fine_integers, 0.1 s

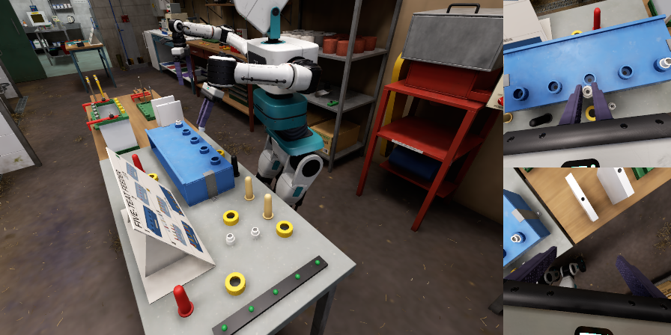R 400 -440 275, 0 0 -100, -50 -87 0, 128. L 411 -11 189, 50 9 -86, 16 -99 0, 20. Base. Camera 529 1015 643, -26 -78 -57, -94 34 -4
40019,-43985,27460,30341,-8083,55,12800,41128,-1128,18943,-29788,-2439,-8022,2003,0,0,0

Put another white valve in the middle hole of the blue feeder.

40039,-43950,27521,30351,-8085,59,12800,41114,-1735,17652,-29884,-2343,-7925,1418,2,0,1
